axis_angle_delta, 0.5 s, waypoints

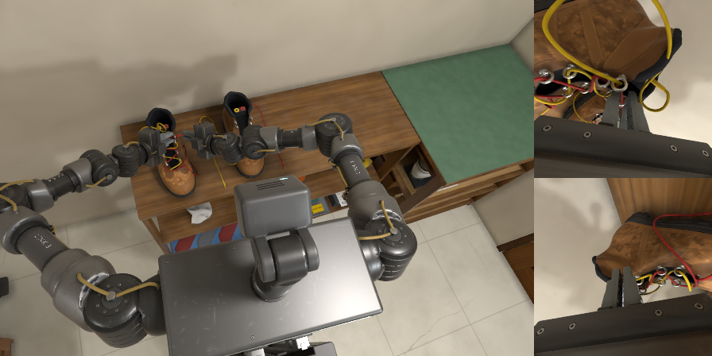R 629 100 164, 64 59 -49, -62 2 -78, 4. L 626 158 168, 61 -58 -54, 60 -12 79, 12. Base. Camera -26 91 1196, 39 -19 -90, -24 -97 10

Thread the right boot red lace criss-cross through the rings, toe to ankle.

right position: 0.1 -4.3 2.7; rotation: -0.96 -0.11 0.27 5.8; gripper: 0.0
left position: -1.6 0.2 1.2; gripper: 2.1
base: 0.0 0.0 0.0
